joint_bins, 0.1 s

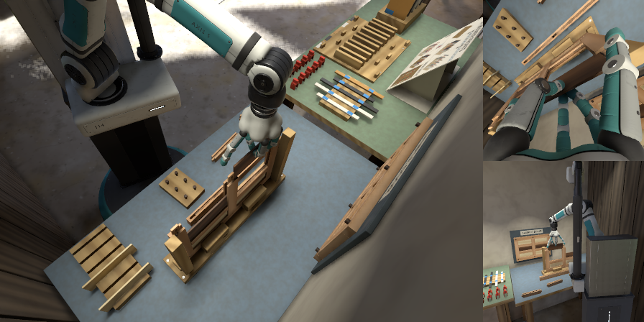R joints -37 19 94 -2 67 17, 495 318 319, 1 -4 -100, 94 35 0, 3, tips 0 -10 147, 94 -31 143, 6 7 147, -6 7 147, -89 -29 145. Torso joints 649. Base. Camera 845 70 934, -46 27 -85, 44 89 5

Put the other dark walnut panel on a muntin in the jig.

128 128 128 128 128 128 0 128 128 128 128 128 128 128 128 128 127 128 128 128 128 128 128 128 128 128
